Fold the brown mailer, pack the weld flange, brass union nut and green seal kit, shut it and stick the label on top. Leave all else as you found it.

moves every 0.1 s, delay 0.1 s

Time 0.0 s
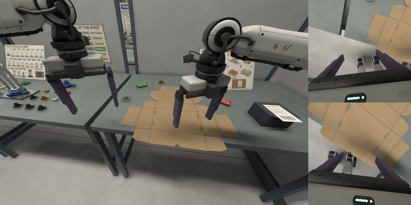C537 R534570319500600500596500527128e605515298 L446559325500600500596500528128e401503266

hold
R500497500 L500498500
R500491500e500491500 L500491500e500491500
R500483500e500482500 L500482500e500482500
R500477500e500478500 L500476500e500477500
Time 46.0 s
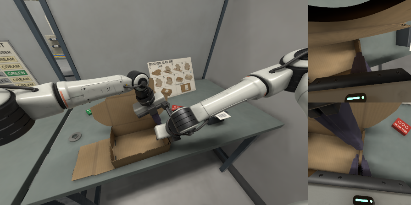C536 R509612334486588544595500530009e586520312 L506599340532594510590466528000e427531286

L499517500
L500513500
L500511500
hold
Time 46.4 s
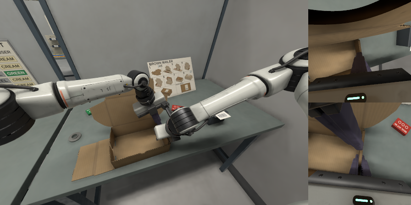C537 R509612334486588544595500530009e586519311 L506599340531594510590467529000e427530285

L500514500
L500517500
hold
hold
L500510500
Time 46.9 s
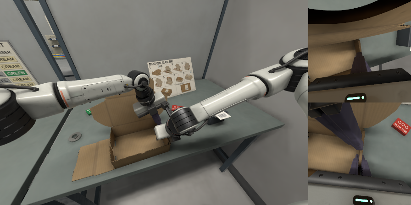C536 R509612334486588544595500530009e586520312 L506599340531594510590467529000e427530285

L498500499
L492480495499500503500e497483497
L483463489499500503500e488473493
L466468483499500504500
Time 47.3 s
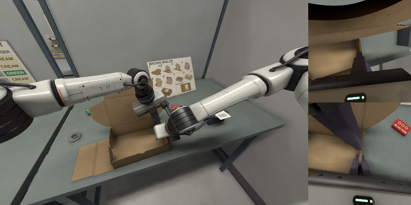C537 R509611334486588545595500530009e585519311 L504596339529595509591469529000e426527284

L450486479498500506500
R500501500 L442497478497500507500
L441500477497500507500
L441501477497500507500
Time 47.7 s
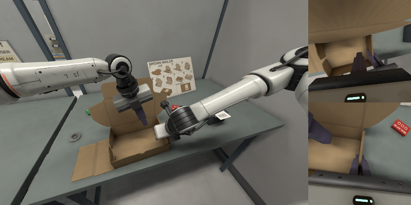C537 R509611333486588545595500530009e586519311 L485587331522597508593477530000e412520278

L441501477497500507500e464493476
L441501477497500507500e466493474
L441500477497500507500e468496473
L441501477497500507500e470498472
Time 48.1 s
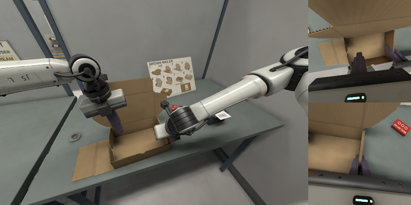C537 R509611333486588545595500530009e586519311 L460587321513599505594487530000e395517268

L441502477497500507500e471501471
L441505478497500506500e472503469
L442510479497500505500e473505467
L443518480
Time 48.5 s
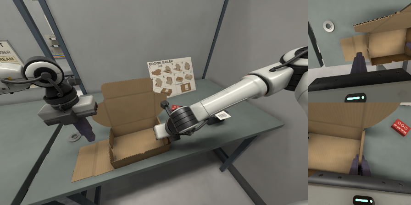C537 R509611333486588545595500530009e586519311 L438587313504600502595495531000e382518255

L448526482499500502500
L459539486
L473549490
L487547495
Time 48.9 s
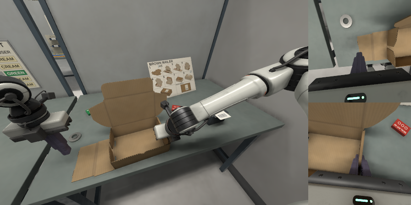C537 R509611333486588545595500530009e586519311 L414597305501600500595499531000e371525242

L496538499
L500521501
L500507500
Le501497501
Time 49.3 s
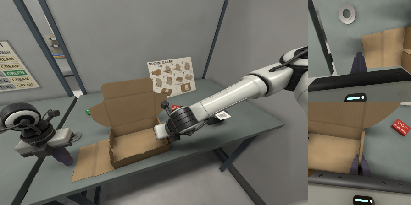C537 R509611333486588545595500530009e586519311 L409615303501600500595500531000e370531241

hold
hold
L502504500
L503507500
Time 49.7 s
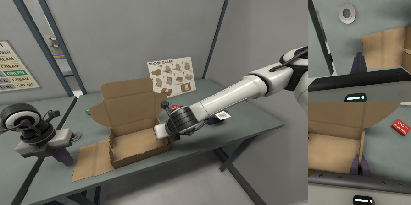C537 R509611333486588545595500530009e585519311 L409615303500600500595500531000e370531241

L503507500
L502504500
L503502501
L505501501
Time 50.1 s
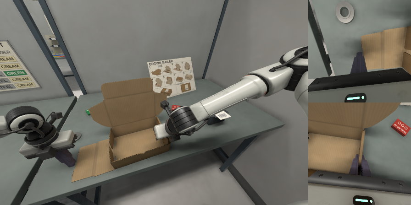C537 R509611333486588545595500530009e586519311 L410618303500600500595500531000e371532242

L505500502
L504499502
L503494501
L503488501501500498500
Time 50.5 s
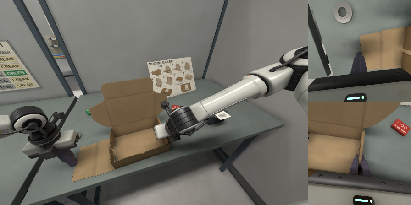C537 R509611334486588545595499530009e586519311 L412618304500600500595500531000e371532244

L506483502503500492500
L509479503505500485500
L514478504507501478500
L520479506509500474500
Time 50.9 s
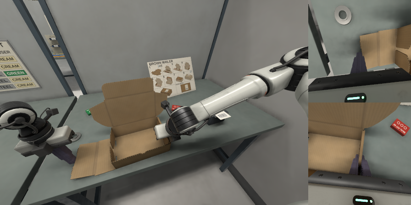C537 R510611334487588545595499530009e586519311 L413611304510599503594489531000e369531238

L525481508509500475500
L525486508508500477500
L504500502506500481500
L480512494505500486500
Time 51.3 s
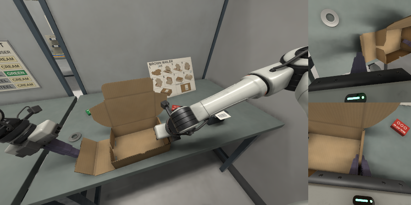C537 R509611334486588545595499530009e586519311 L422603307544589514585454527000e365536228

L472521491504500490500e496510477
L476524492503500492500
L485522495501499494500
L494517498500499496500
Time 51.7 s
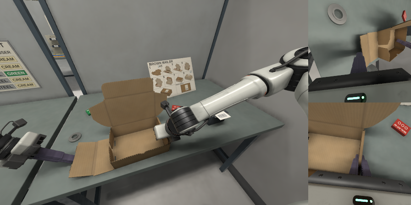C537 R509611333486588545595500530009e586519311 L412611304558579519575439524000e363541219

L508509502501500498500
L521500506
L530488510501500498500
L533478512501500497530
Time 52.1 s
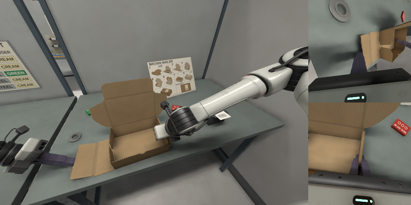C537 R509612333486588545595500530009e585519311 L414616304561576520572435524000e364543220

L530470510502500496500
L526465509502500496500e500490506
L531466510501500496500
L538472512501500497500
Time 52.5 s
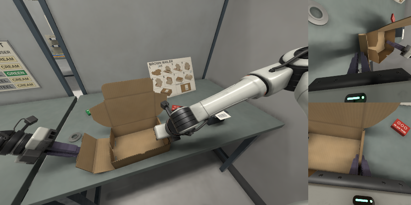C537 R509611334486588545595499530009e586519311 L427604309565573522569431522021e364541223

L542482513502498499500
L541493513504496501500
L536505511506494505500e504491515
L529514507506492509500e506486517
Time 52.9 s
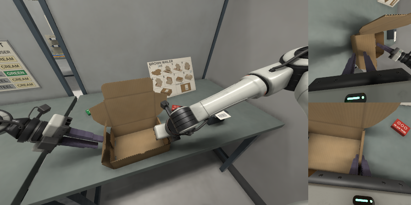C537 R509611334486588545595499530009e585519311 L442595314566571525567430522030e366538231

L519519502505491518500e510479524
L509523498504492526500e516474533
L503524497503493532500e526471546
L502527497502493536500e542474562
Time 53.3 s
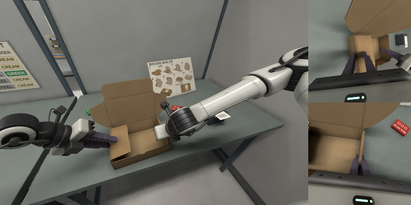C537 R509612334486588545595499531009e586519311 L453599317547579539577442525031e370529241

L500533497500495538500e559479571
L501533499499497536500e568487568
L499519500500499524500e549495542
L499509500500500510469e519502516
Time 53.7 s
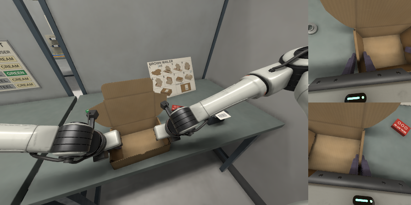C537 R509611333486588545595499531009e585519311 L454610315493589544595492531031e393519267

L497504500e502504503
L496502500e498501499
L497501499
L498501499
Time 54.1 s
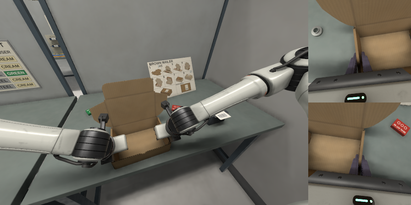C537 R510612334486588545595500530009e586519311 L453612315486588545595499531012e397519270

L498500499
L498500500
L498500500
L499500500
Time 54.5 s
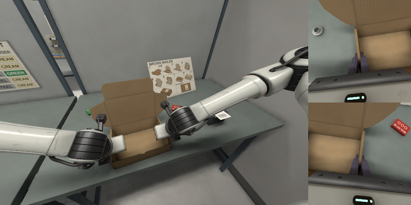C537 R509611333486588545595499530009e586519311 L452612315486588545595500531009e396519269

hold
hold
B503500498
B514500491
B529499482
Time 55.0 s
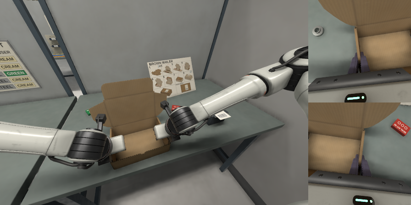C537 R509611334486588545595500530009e585519311 L452611315486588545595500531009e396519270

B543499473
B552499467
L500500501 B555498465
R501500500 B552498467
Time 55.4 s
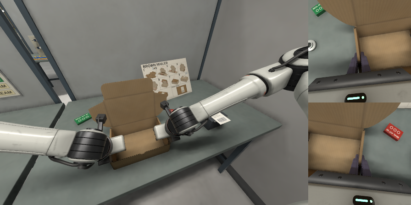C537 R509611333486588545595499530009e585519311 L452611315486588545595500531013e396519269

B544499473
B531500480
B515500490
L500500498
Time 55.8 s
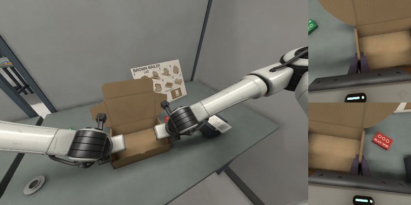C537 R509612333486589544595500530009e586519310 L452611315486589544595500531009e396519269

hold
R499499499
hold
hold
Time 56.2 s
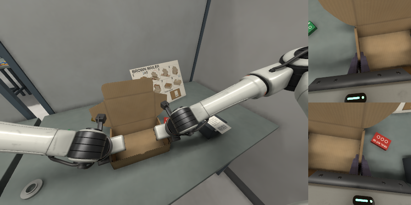C537 R509611333486588545595499530009e585519311 L452611315486588545595500531009e396519269

hold
R500499500500500500521 L500500500500500500508
hold
hold
R500497499
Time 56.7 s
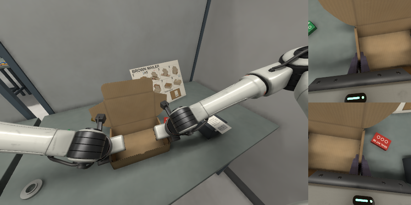C537 R509611333487588545595499530009e585519311 L452612315486588545595499531009e395519269

R501485497498500500500
R501471495496500499500
R501460495493500497500
R497457495489500497497
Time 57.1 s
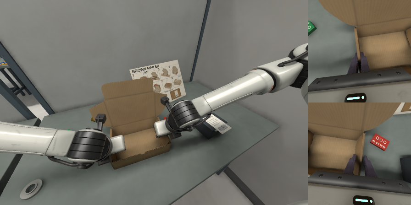C537 R509605332486590542595500530030e587515309 L452612315486588545595499530009e395519269

R475466493484499500496
R450478492482498504500e467492510
R437488491483498506500e456500515
R435491491485498507500e455507515
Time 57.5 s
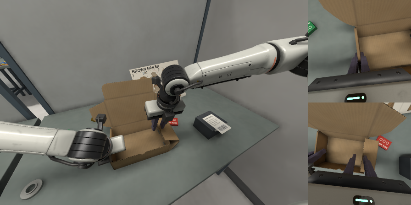C537 R498590329486597522595507531030e581508309 L452612315486588544595500531009e396519269

R436496490487499507497e454511513
R436501489488499507500e452514511
R436506489490498506497e451518508
R439510490492498506500e452520505
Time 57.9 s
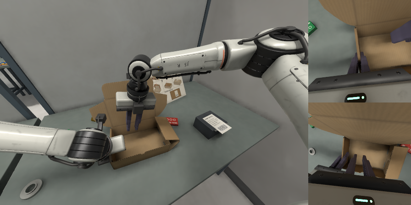C537 R471588325477597501593522530023e560512315 L452611315486588544595500531009e396519269

R455518492494499505497e465521503
R473523495497500503500e479518502
R489518499499500502497e491513502
Re499504501
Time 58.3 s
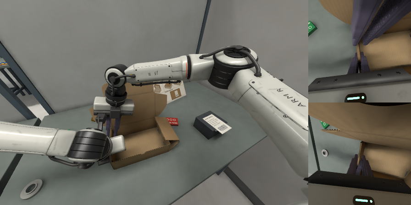C537 R451595322472595491591530529017e544521316 L452612315486588544595500531009e396519269

R500501501500500501497
hold
R500500500500500500497
hold
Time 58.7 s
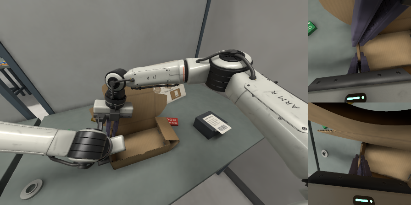C537 R450597322471595490590531529011e543522317 L452612315486588544595500531009e396519269

R500500500500500500494
R500504500
R500508500
R500510500
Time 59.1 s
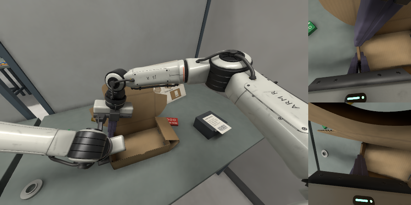C537 R450597322471595490590531530000e543522317 L452612315486588544595500531009e396519269

R500509500
R501512500
R501515500
R501518500
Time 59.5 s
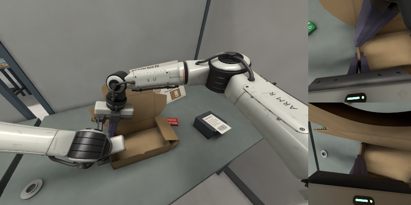C537 R450598322470595490590532529000e543523317 L452612315486588545595500531009e395520270

R501520500
R501521500
hold
hold
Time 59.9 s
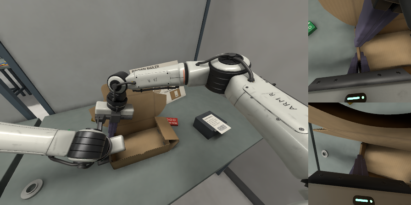C536 R449599322469594490590533529000e544524318 L451612315486588545595500531009e395520270

R501522500
R501524500
hold
hold
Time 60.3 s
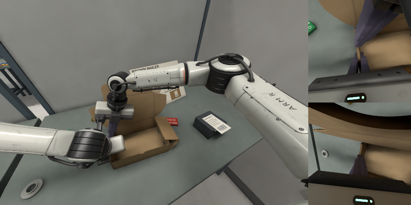C536 R449599322468594490590533529000e544524318 L451612315486588545595499531009e395520270

R502524500501500497500
hold
hold
L501500500500500500508
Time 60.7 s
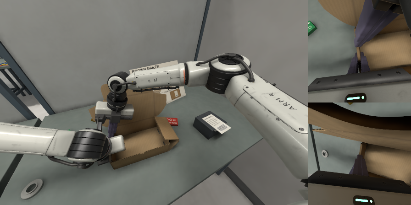C536 R449599323468594490590533529000e544524318 L451612315486588545595499531009e395520270

R501519500
R501514500
R501513500
hold
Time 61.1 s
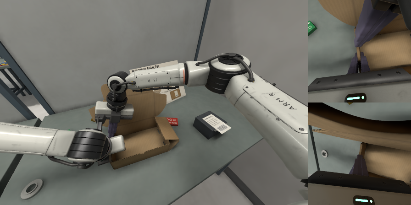C536 R450598322469595490590532529000e544524318 L452612315486588545595499531009e395520269

R501516500
R501519500
hold
hold
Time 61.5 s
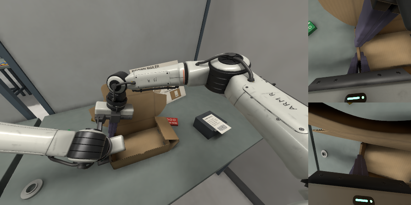C536 R449599322469595490590532530000e543524318 L452612315486588545595499531010e395520270

R501521500
R501523500
hold
hold
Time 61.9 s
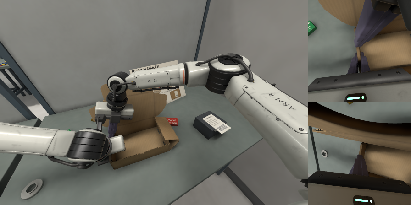C536 R449599322469594490590533529000e544524318 L451612315486588545595499531010e395520270

hold
R501524500
hold
R501522500
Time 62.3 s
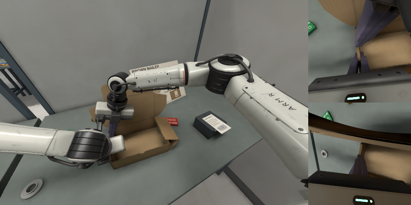C536 R449599323469594490590533529000e544524318 L451612315486588545595499531010e395520270

R501517500
R501512500
R501511500
hold
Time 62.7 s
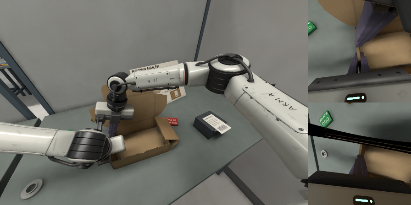C536 R450599322469595490590532529000e544524318 L452612315486588545595499531010e395520269

R501514500
R501517500
hold
hold
L501500500500500500511
